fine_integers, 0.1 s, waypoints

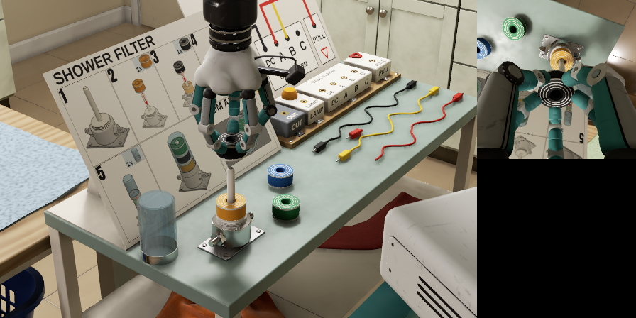R 639 170 182, 0 0 -100, 16 99 0, 38, tips 0 -26 146, 24 -8 145, 18 20 146, -18 22 146, -27 -8 146. Camera -340 563 730, 81 -33 -49, -38 -92 -1
63946,17007,18162,2439,31277,-69,3829,0,-2609,14566,2391,-805,14483,1756,2003,14572,-1832,2209,14635,-2729,-774,14570

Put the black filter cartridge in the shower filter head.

63199,17511,17446,2359,31328,-57,2442,0,-508,13457,-38,24,13030,-863,221,12772,516,-144,12735,369,-483,12771
